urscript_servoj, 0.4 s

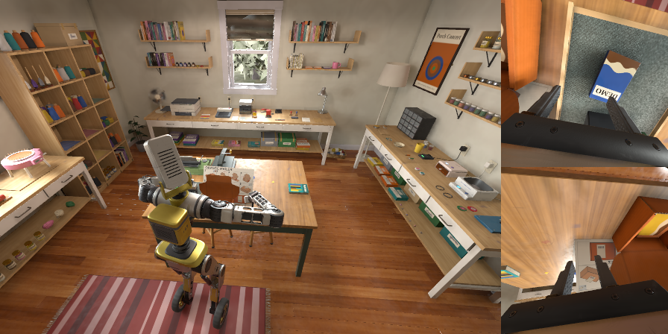R joints 69 79 -90 121 62 -38 21, 445 -268 150, 53 31 -79, -51 86 0, 38. L joints 55 49 -71 101 67 -86 61, 428 233 75, 0 0 -100, -22 98 0, 86. Torso joints 432. Base. Camera -634 -618 1234, 79 25 -56, 31 -95 0
servoj([1.2021, 1.3730, -1.5757, 2.1037, 1.0823, -0.6602, 0.3699]) # right
rq_move(167) # right
servoj([0.9662, 0.8598, -1.2443, 1.7552, 1.1707, -1.4983, 1.0648]) # left
rq_move(57) # left
set_torso([0.432])
set_base([0.000, 0.000, 0.0000])

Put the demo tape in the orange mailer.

servoj([1.2019, 1.3729, -1.5760, 2.1022, 1.0841, -0.6592, 0.3680]) # right
servoj([0.9019, 1.0130, -1.2413, 1.8621, 1.1736, -1.4336, 0.9745]) # left
set_base([0.000, 0.000, 0.0003])
